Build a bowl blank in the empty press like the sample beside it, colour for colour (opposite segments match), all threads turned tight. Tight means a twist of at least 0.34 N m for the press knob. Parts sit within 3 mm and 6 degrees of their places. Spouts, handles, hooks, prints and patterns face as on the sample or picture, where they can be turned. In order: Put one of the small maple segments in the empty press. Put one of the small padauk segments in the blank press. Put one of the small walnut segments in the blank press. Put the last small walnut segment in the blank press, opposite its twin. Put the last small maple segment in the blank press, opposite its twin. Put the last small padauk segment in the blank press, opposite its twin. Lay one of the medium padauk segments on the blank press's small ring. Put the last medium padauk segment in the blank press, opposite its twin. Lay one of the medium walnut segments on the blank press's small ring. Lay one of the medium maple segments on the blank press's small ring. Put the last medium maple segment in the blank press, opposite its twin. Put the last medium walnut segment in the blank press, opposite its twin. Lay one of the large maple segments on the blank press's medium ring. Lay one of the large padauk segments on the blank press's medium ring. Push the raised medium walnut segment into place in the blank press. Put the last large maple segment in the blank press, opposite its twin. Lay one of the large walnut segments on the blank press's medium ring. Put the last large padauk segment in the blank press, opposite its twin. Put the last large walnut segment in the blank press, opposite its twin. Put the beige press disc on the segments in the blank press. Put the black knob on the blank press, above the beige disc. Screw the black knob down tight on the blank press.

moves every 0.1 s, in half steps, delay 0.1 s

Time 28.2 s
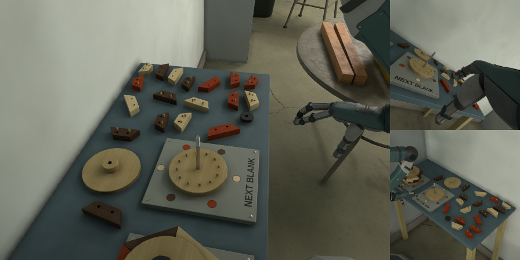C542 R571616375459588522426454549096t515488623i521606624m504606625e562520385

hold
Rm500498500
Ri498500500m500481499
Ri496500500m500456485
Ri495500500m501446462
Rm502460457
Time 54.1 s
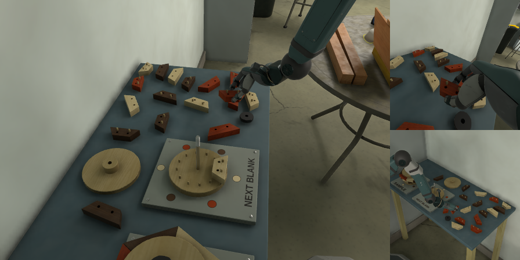C542 R529635443444583495489499599017t515524624i517569625m506545563e588513394

R425496386500474500500
R425498386499474502500
R426500385499474502500
R427504387499474502500
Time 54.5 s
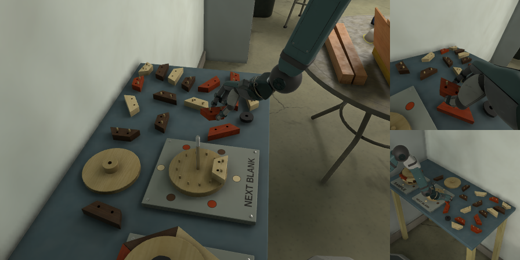C542 R515634423445582486473499596017t515524624i517569625m506545563e580511384

R431506392500474500500
R441510406500478500500
R453512425499484502500t505525492
R468512449499490502500
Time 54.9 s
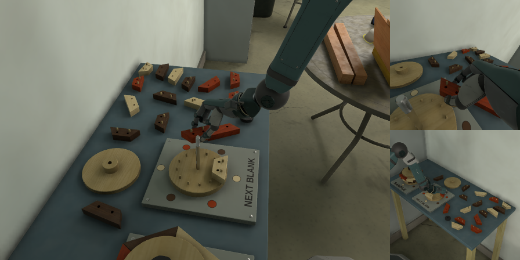C542 R501636399449582476455499589017t515524624i517569625m506545563e572513374

R482512469500494500500
R492508486500496500500
hold
hold
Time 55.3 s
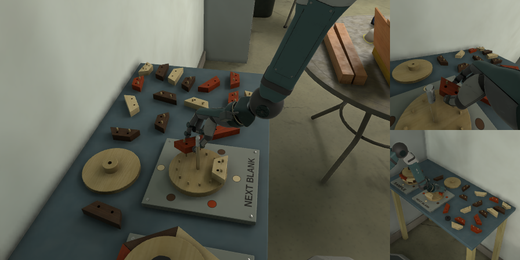C542 R497638394450582473452499588017t517524624i517568625m506545563e569515371

R500500500
R500502500
R502508501499500502500
R503514502501502503500
R502518501
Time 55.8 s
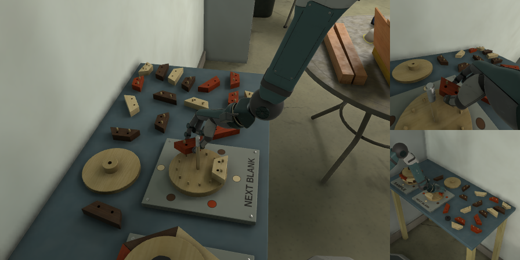C542 R497639394449582473452499588017t517524624i517568625m506545563e568516371

R502518501
R500516500
R500516500
R500520500
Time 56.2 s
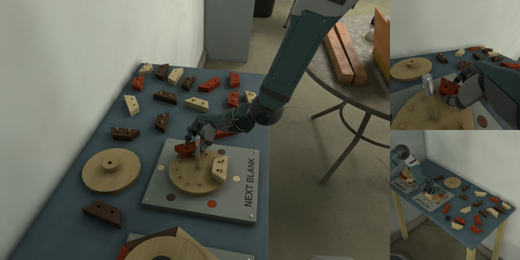C542 R497643394448581474452498588017t517524624i517569625m506545563e567519372

R502522501
R500520500
hold
hold
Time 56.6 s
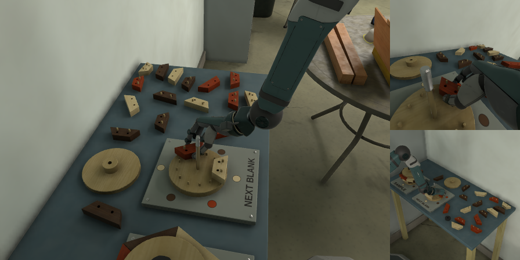C542 R497645394448581474452498588017t519525624i517569625m506545563e566521373

R500504500t499513497i500486496
R500498500t500499500i500499500
R500496500t500498500i500502500
R500494500t501496500i501504500
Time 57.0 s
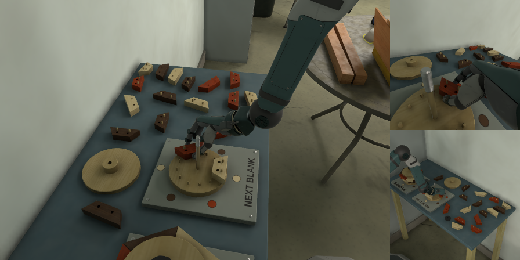C542 R497644394448581474452498588020t518523624i517570626m506545563e566521372

R500484500t500493500i500507500m500499503
R498470503501498498500t498494500i499507500m500499506
R487454520513490491500t497497500i499504500m500500507
R471446541525478483500t498498500i499502500m500500506
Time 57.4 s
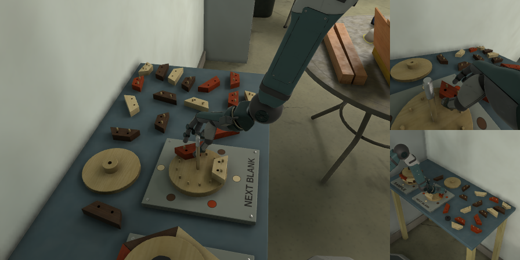C542 R497640394450582474451497587029t518516624i516577626m506544567e567518372

R452456564542464472500t498499500m500500505
R439474582551452464500m500500504
R433492590554446461500
R432502592552444459500
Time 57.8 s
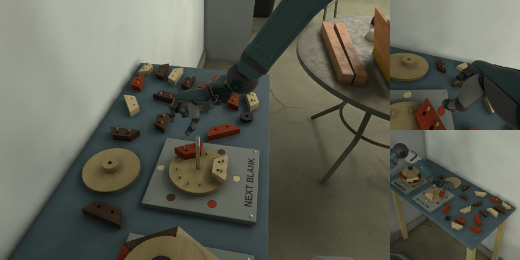C542 R487633409474596491427487567031t515515624i516578626m506544573e570515373

R436514590551442461500
R442524584547442463500
R453536570538452470500
R464544553528462478500
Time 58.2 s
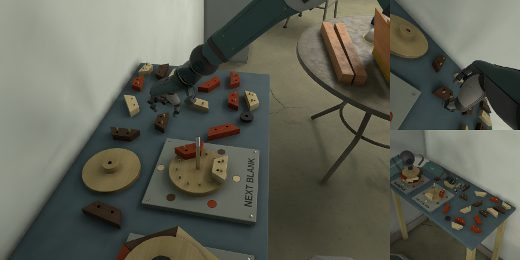C542 R476636428500598519404494528031t515515624i516578626m506544574e565528379

R480540532517476487500
R490528515509490496500
R498514503
hold
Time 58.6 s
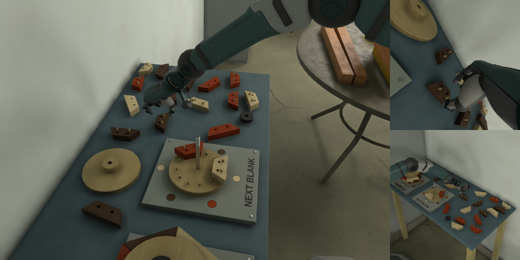C542 R472644435504595530401500513031t515515624i516578626m506544574e562542383

R500500500500500500500
hold
hold
R500512500
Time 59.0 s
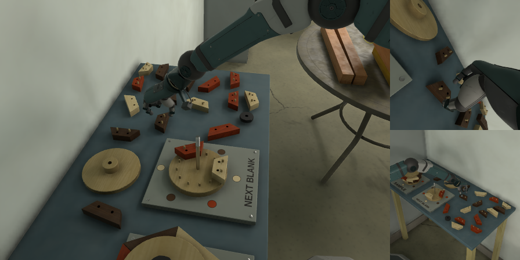C542 R472644435504595530401500513031t515515624i516578626m506544574e562542383

R498524499502498501500t500505500i500495500
R498532499
R500532500t500505500i500495500
R502528501t500504500i500494500
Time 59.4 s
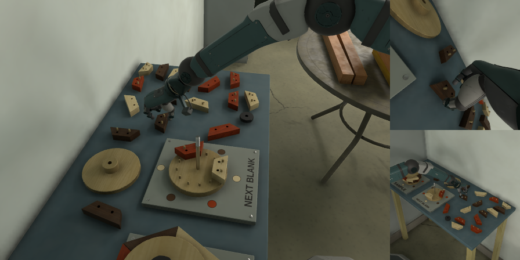C542 R472649434504595531401500513025t515519624i516574626m506544574e561545383

R502520501t500504500
R500510500t500504500i500494500
Rt500501500i499500500
Rt501508498i501490497m500500499
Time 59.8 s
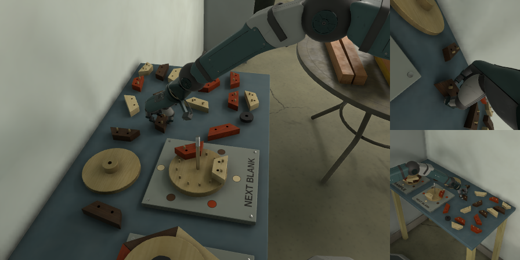C542 R472652435504595531401500513020t515522624i515570626m506544574e560549383

Rt501518496i502481494m500500497
Rt502525493i504474491
Rm500500497
R500498500t503526492i504475491m500500497
R501488498498502499500m500500497
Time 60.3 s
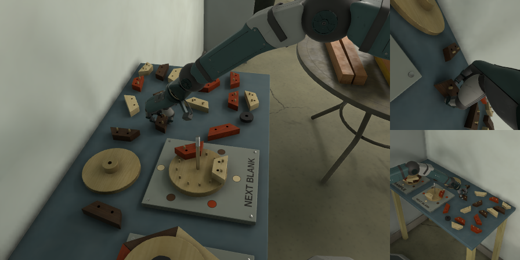C542 R472652434504595531401500513017t515524624i516567625m506544571e560549383

R505470496496504500500m500500497
R518446483485516498500
R533428467472530496500i501475491m500500497
R553426446457548494500
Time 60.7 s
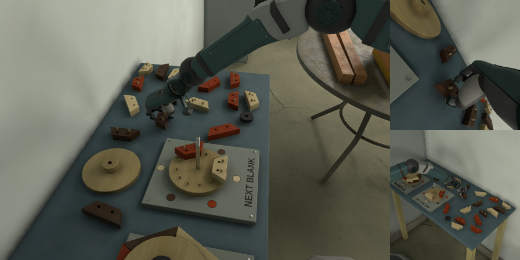C542 R473647433506596526402501517017t515524624i518567625m506544567e561543383

R569434432447562490500m500500497
R576448425444572483500
R580460423448576481500
R581470421452580479500m500501499
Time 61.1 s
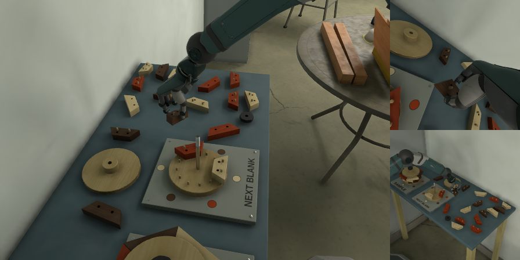C542 R487633418514598488417519552017t515524624i515567625m506544564e567524379

R582474419457582475500
R583480418462582471500
R585484414468582468500
R587486411474582462500
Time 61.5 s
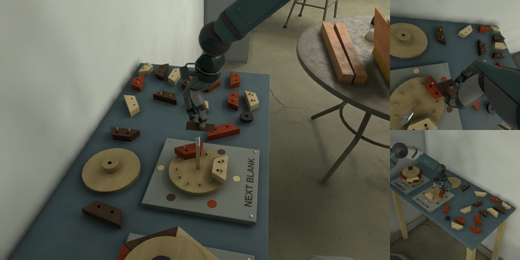C542 R503628400510586451461549578018t515524624i515567625m506545563e572512373

R591488409481582459500
R591492406488582455500
R593492403498580451500
R592494397505576447500
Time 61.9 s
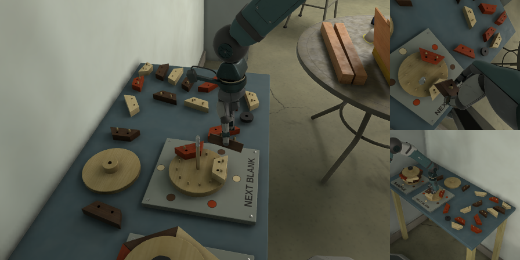C542 R521625380498577437524562575018t515524624i515567625m506545563e577504366

R593496395515572446500
R590500396525564445500
R587502401532554447500
R574508417534540453500
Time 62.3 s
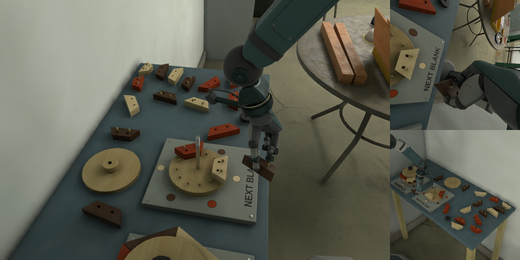C542 R540624359496585447577536553018t515524624i515567625m506545563e577500356

R559512433531528463500
R538512458523516475500
R521512478514508485500
R510508492
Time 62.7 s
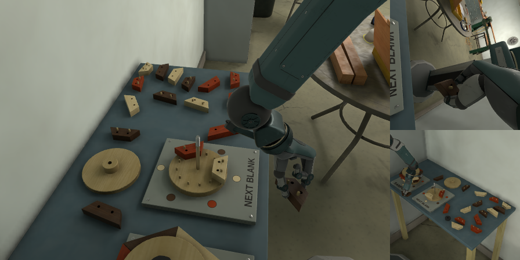C542 R553627345510594466592504538018t515524624i515567625m506545563e573503345

hold
hold
hold
hold
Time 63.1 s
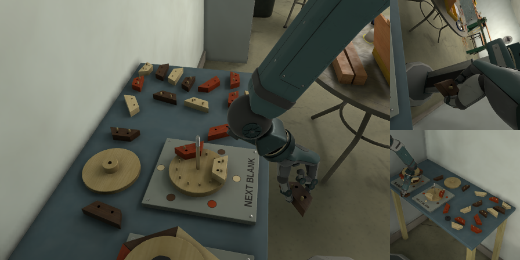C542 R554628344512594468593500537018t515524624i515567625m506545563e572504344

hold
B502500496
B506500489
B510500479
B514500471
